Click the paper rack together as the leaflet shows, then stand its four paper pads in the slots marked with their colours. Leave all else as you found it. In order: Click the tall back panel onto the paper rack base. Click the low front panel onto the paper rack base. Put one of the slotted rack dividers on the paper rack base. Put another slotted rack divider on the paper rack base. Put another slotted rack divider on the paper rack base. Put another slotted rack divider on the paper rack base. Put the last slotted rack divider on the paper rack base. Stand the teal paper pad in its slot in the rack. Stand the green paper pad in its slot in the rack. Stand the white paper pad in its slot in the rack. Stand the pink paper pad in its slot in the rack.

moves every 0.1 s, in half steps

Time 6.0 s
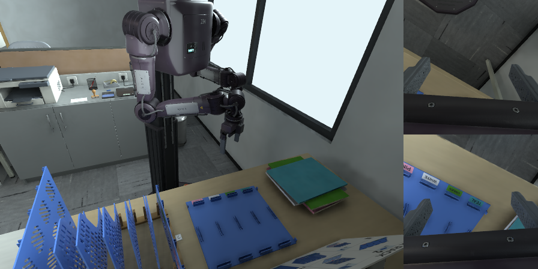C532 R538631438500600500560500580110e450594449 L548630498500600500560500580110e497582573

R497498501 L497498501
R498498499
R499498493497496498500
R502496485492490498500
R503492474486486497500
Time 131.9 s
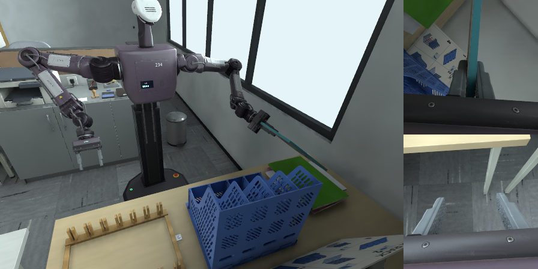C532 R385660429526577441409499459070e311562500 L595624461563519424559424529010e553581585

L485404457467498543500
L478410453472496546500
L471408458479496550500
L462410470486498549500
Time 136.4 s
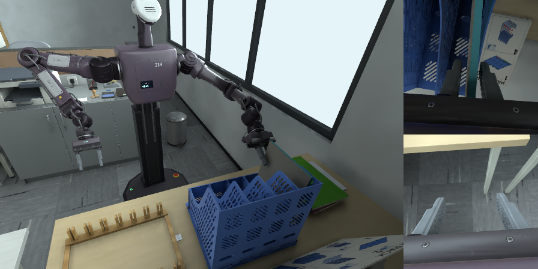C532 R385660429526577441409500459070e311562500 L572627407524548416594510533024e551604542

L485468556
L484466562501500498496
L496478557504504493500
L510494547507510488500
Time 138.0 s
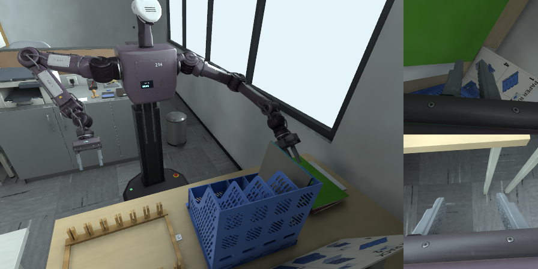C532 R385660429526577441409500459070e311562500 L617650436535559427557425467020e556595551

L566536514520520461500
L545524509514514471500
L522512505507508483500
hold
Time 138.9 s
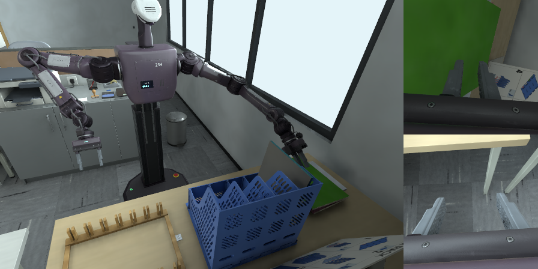C532 R385660429526577441409500459070e311562500 L630658438541558429529418450020e555596543

L497496501
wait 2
L497518501
L499538502498498499500
L499542502
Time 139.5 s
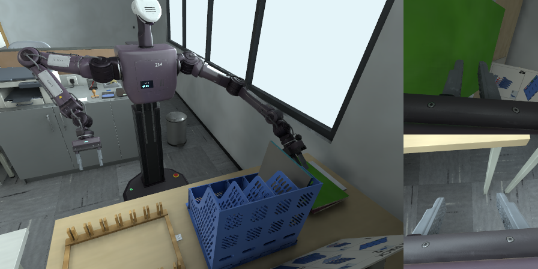C532 R385660429526577441409500459070e311562500 L630661438541558429529418450020e554598541

L498532503
L492518518
L484510537
L483510550
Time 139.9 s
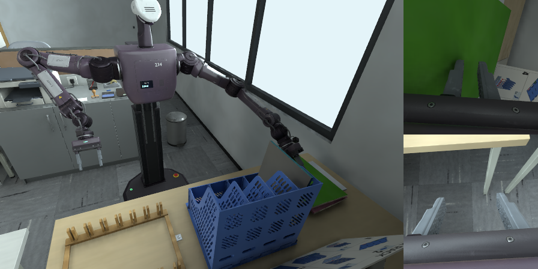C532 R385660429526577441409500459070e311562500 L629665441542556429528417452019e554599545

L482510552
L482510552
L481506547
L488490530
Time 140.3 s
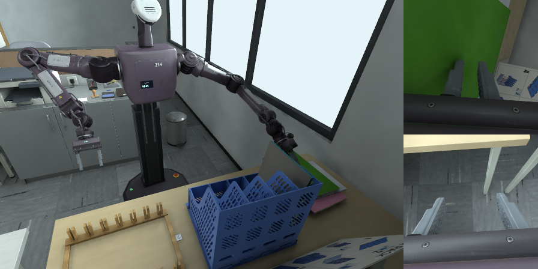C532 R385660429526577441409500459070e311562500 L626665451542556429529417452019e555597557

L494470515
L493458508498498499500
L486464513496496495500e504478530
L469480526490490490500e501480544
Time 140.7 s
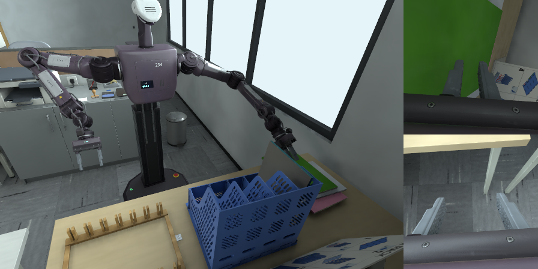C532 R386660429526577441409499459070e311562500 L625660453543556429529417452020e556593564

L455490539484484484500
L438498550478480478500
L428496558473478474500
L423498564471476474500
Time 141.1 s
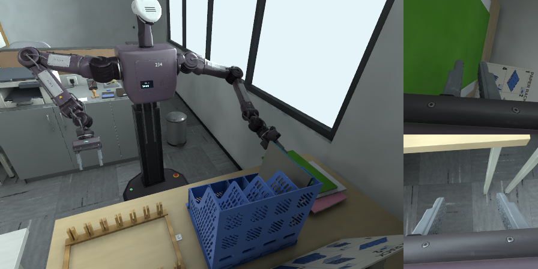C532 R385660429526577441409500459070e311562500 L612658464561536429520407470020e555591575

L424496565471474474500
L428498563472474475500
L432498560474476476500
L447504550479480479500
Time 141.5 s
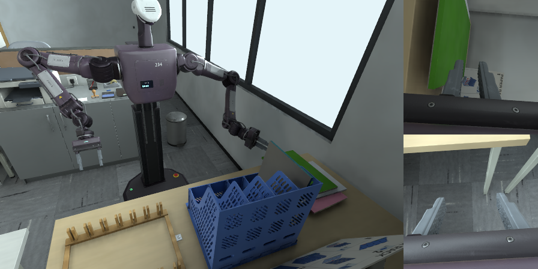C532 R385660429526577441409500459070e311562500 L596657477577511437507401492020e551600577

L463514537484484484500
L483532518490490490500
L498548503
L509550496499498497500e483536472
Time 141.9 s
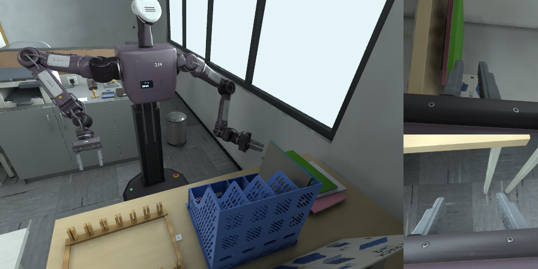C532 R385660429526577441409500459070e311562500 L592664482582500443500400500020e545612572

L509544496
L504524497
hold
hold
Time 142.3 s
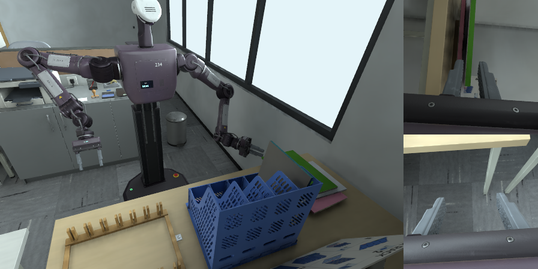C532 R385660429526577441409500459070e311562500 L593670481582500443499400500020e543616569

L510502494
L522506485499500502500
L533502477
L540500474
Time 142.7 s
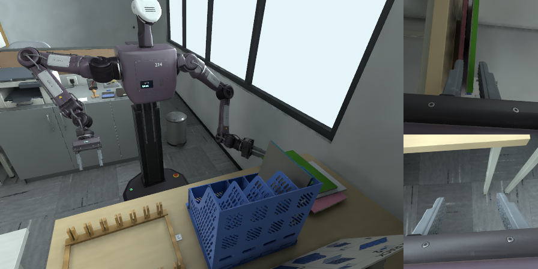C532 R385660429526577441409500459070e311562500 L598671478582500443500400500020e543617567

L542498473
L540498474
L536498477
L531498481
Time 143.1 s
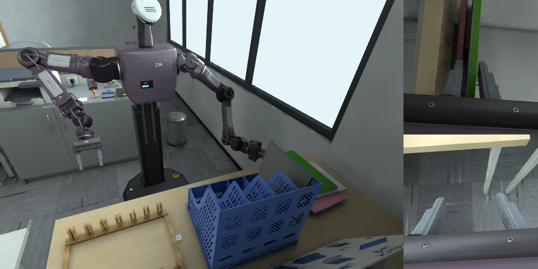C532 R385660429526577441409500459070e311562500 L607671472582500443500400500020e543618563

L518498489
L504498497
hold
L499498502500502500480
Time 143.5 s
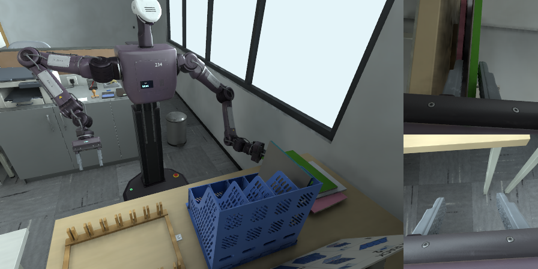C532 R385660429526577441409500459070e311562500 L609671470582500443500400500020e543618561

hold
L499498502500500500500
L499498502
hold
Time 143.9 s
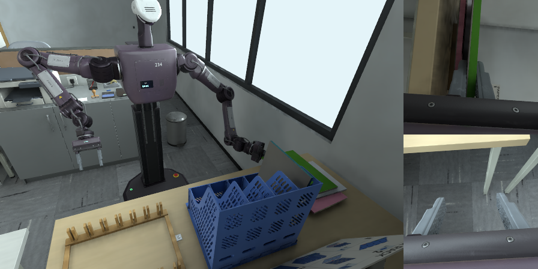C532 R385660429526577441409500459070e311562500 L609671470582500443500400500010e543618561

hold
L499496502
L499480502
L499462502
L499448502
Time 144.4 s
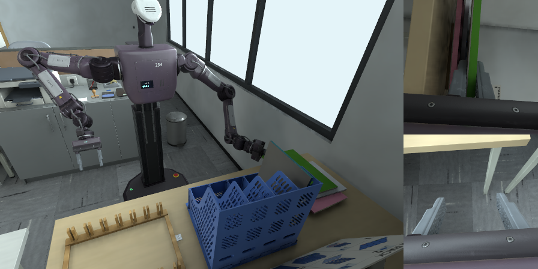C532 R385660429526577441409500459070e311562500 L609669470582502443502400499010e545615564

L500446500
L500462500
hold
hold
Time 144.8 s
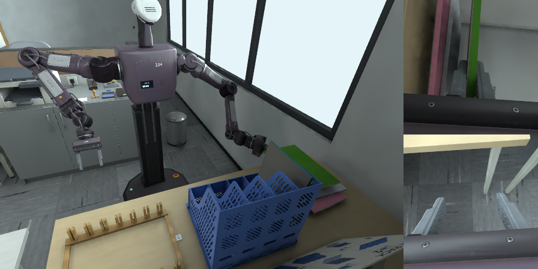C532 R385660429526577441409500459070e311562500 L609661470582502443502400499010e547611567

hold
L497474494505504491500e510484499
L494450485514510487500
L492422477525516484500
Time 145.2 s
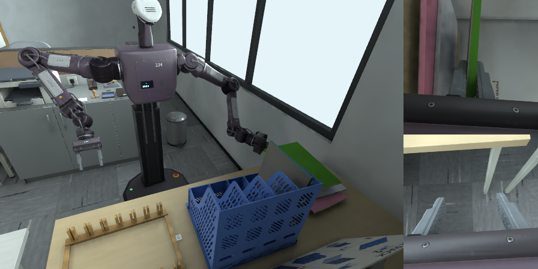C532 R386660429526577441409499459070e311562500 L608655467579505439497401489010e550606568

L489408471534520480500
L489396466536522477500
L486396464538522478500
L486396464538524478500
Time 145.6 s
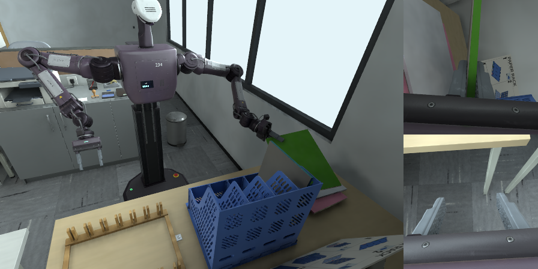C532 R385660429526577441409499459070e311562500 L606634460568517429480411459010e555588577

L483396465539526476500
L480398470539528476500
L476400477538530478500
L472404489539534479500
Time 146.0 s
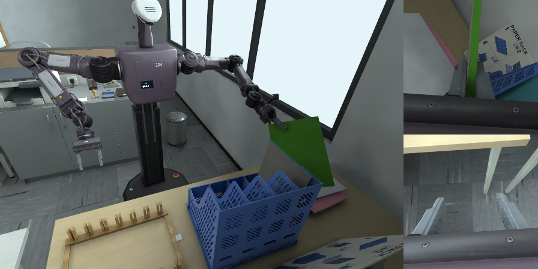C532 R385660429526577441409499459070e311562500 L601614454555534423456434439010e555575583

L469412499543534480500
L467418509545528481500
L461422517545526481500
L450422525541528480500
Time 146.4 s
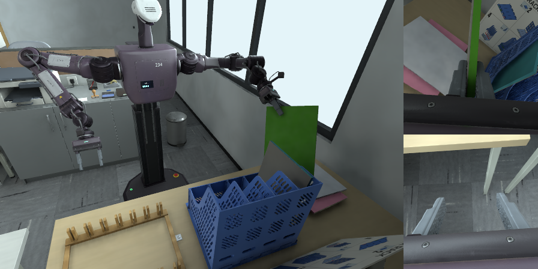C532 R385660429526577441409499459070e311562500 L593597457543557430434467432010e556573580

L438426534535530483500
L421436538527536492500
L411448537519542499500
L404462529510544506500e503488499
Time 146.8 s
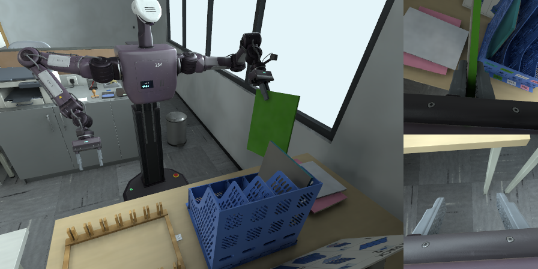C532 R385660429526577441409500459070e311562500 L576584466525571434416482449010e558572575

Re501500494 L402472516509542509500e501482498
Re500498496 L404478495505536507500e503472486
Re500498496 L410482473503528502500e506466473
L421486456504520500500e504456456
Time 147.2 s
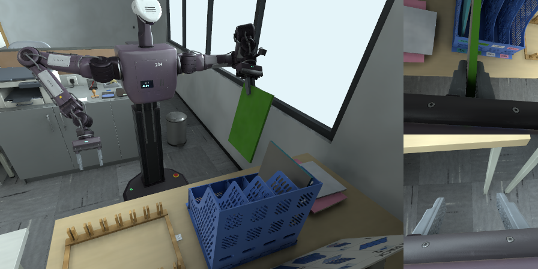C532 R385660429526577441409500459070e311562499 L556580464505576435406481471010e558566571

L437486449508514498500e504448443
L448484441507510495500e501446429
L452482425507508492500e494440416
L459482413506504490500e483430408
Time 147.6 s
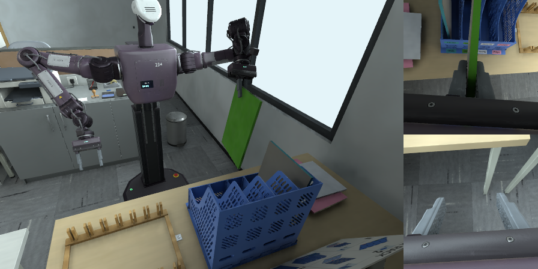C532 R385660429526577441409499459070e311562499 L545578448504581442404487476010e558554556

L466480405504500489500e471424408
L477482402501498489500e459422413
L492486399499494490500e451428420
L506490400497492494500e448444421
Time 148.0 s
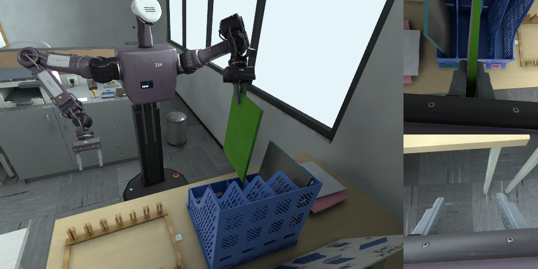C532 R385660429526577441409500459070e311562500 L541576426512582445404496473010e550537537

L514494400494492494500e453470416
L522502400491494495500e458492415
L528512401489496496500e465510423
L528514413489498496500e468518430
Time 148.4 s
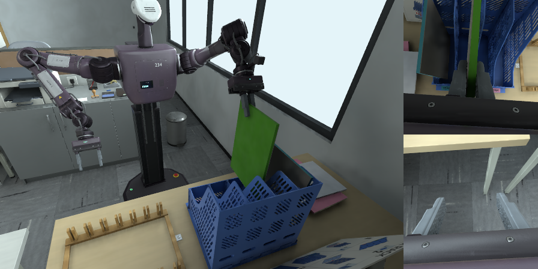C532 R385660429526577441409500459070e311562500 L546578403517579441405497469010e540534520

L523512435490498497500e474518444
L514506458492498498500e481514464
L507500483494500499500
hold
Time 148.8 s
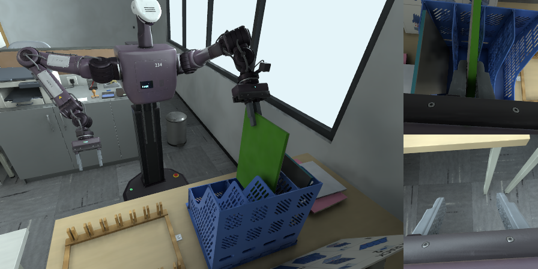C532 R385660429526577441409500459070e311561500 L549579395518577439405498469010e536536512

hold
hold
hold
hold
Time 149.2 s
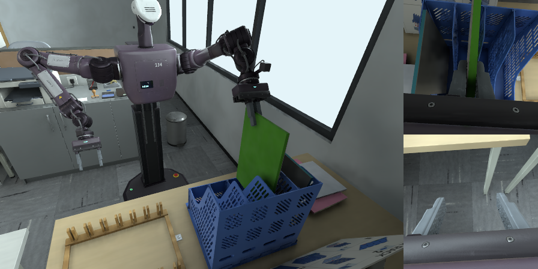C532 R385660429526577441409500459070e311562500 L549579395518577439405498469010e536537512

L503496504
hold
L502496505
hold
hold
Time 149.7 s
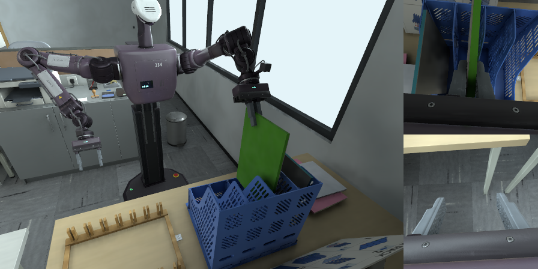C532 R385660429526577441409500459070e311562500 L549579395518577439405498469010e536537512

L506518501499500502500
L514542499501498503500
L524568495504498505500
L527580492503498506500
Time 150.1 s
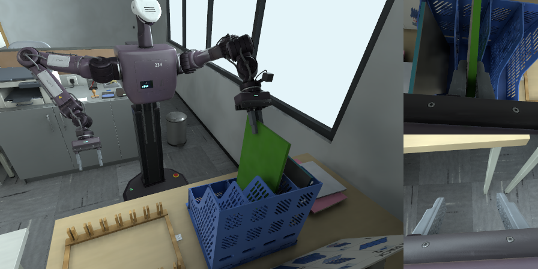C532 R385660429526577441409500459070e311562500 L551586394517578440405496468010e537541510

L525588496503498506500
L523582497502498505500
L517576498502500505500
L513566501502500505500
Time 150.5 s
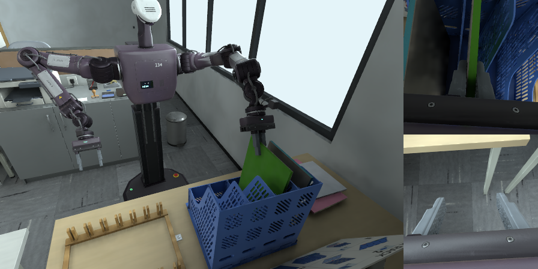C532 R385660429526577441409500459070e311562500 L557608392513581443406492467010e539550507

L508548502
L503530502502500501514
L500510504
L499502506
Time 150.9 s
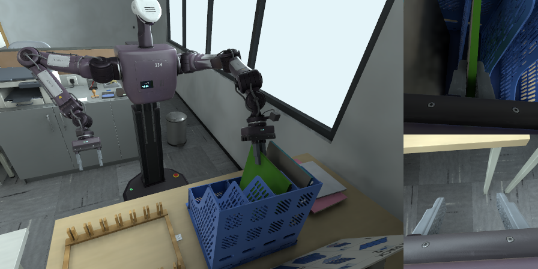C532 R385660429526577441409500459070e311561500 L558616391512582444406491467010e538554505

L500502504
hold
hold
hold
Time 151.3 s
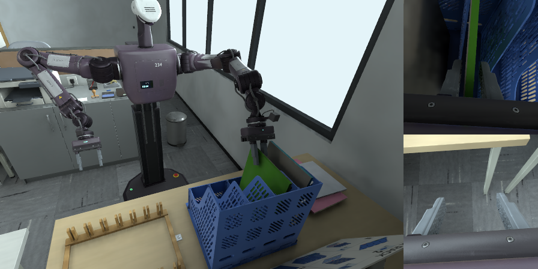C532 R385660429526577441409500459070e311562500 L558616391512582444406491467024e538554505

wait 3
L502498505
hold
hold
L500498504
hold
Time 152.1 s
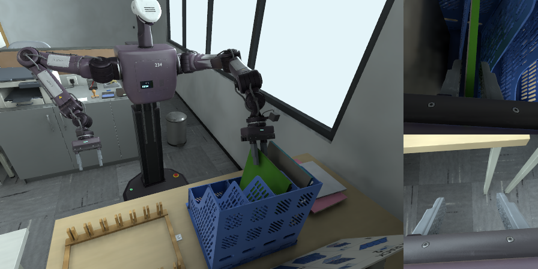C532 R385660429526577441409500459070e311562500 L558616392512582444406491467024e539554505

hold
L498482515
L495464529
L494446540
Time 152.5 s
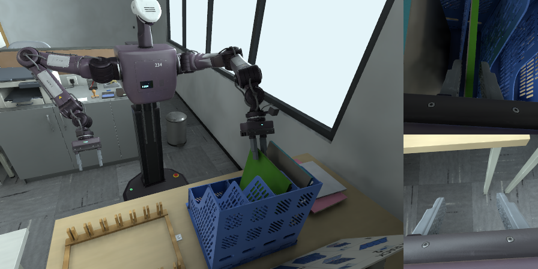C532 R385660429526577441409500459070e311562500 L557611395512582444406491467024e541552508

L491440545499500502540
L492450546499496502540
L495470550498490503540e520482541
L497488563496482507540
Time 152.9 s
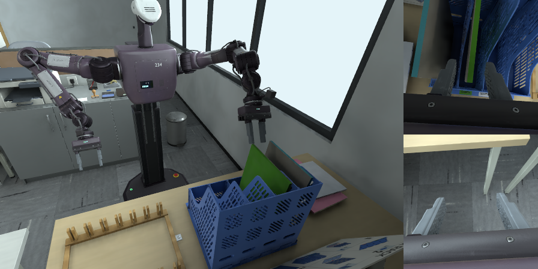C532 R385660429526577441409500459070e311562500 L556602404513582444408489463039e546547518

L501504576493474512531
L504516587488468518500
L510528593481464522500
L517542585473464524500
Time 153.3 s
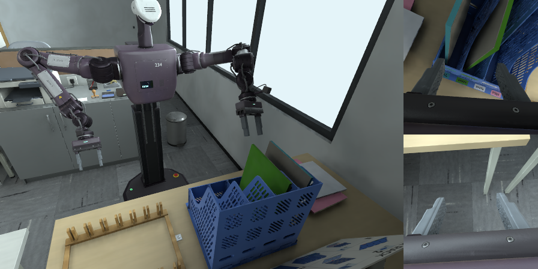C532 R385660429526577441409500459070e311562500 L557606424517576438423471443070e556552538

L524552573467466527500
L529558560461466529500
L531560547458468527500
L532564541455470523500
